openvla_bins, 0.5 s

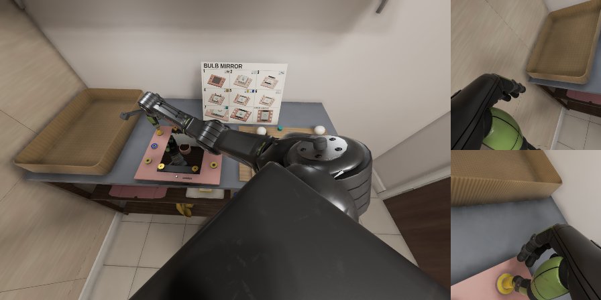R -350 -126 765, 0 58 81, -55 -68 48, 20, tips 16 30 124, 24 65 125, 6 65 125, -10 40 66, -21 39 59. L -488 63 162, 0 57 82, 70 59 -41, 96, tips 15 12 123, 21 -106 124, 4 -106 125, -13 -107 122, -28 -104 102. Base. Head -44 55. Camera 619, 0 -57 -82

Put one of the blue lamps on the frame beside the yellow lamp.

170 122 105 128 128 128 63 128 126 127 128 129 128 128 129 128 128 128 128 128 128 128 128 128 128 128 128 128 255 128 128 128 128 128 128 128 128 128 128 128 128 128 128 128 128 128 128 128 128
